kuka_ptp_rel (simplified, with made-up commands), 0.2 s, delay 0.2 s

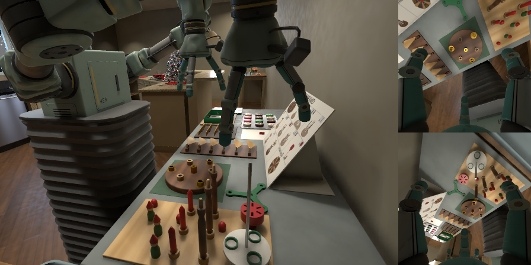R joints 108 36 -93 53 -114 123 -24, 616 -303 308, 3 22 -98, -100 -3 -4, 142, tips 0 -82 147, 71 41 147, -71 41 147. L joints 115 6 -89 85 -105 117 -48, 451 -44 321, 0 0 -100, 0 -100 0, 142, tips 0 82 147, 71 -41 147, -71 -41 147. Torso joints 384. Base. Camera 614 -660 401, -24 91 -33, 97 24 -4

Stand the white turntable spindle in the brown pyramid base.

R: PTP_REL {A1 1.21, A2 -1.27, A3 -2.74, A4 -1.94, A5 -1.12, A6 1.31, A7 -4.11}
